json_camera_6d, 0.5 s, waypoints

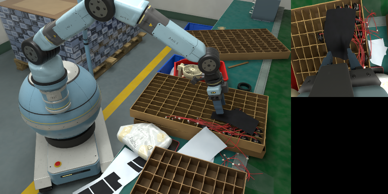R 318 41 1020, 35 80 48, -37 59 -72, 50. Camera 823, 0 -77 -64
{"arm": {"position": [0.318, 0.041, 1.020], "rotation": [0.861, -0.072, -0.504, -0.371, 0.590, -0.718], "gripper": 0.050}}

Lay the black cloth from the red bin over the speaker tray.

{"arm": {"position": [0.275, -0.049, 1.015], "rotation": [0.862, -0.069, -0.502, -0.371, 0.590, -0.717], "gripper": 0.050}}
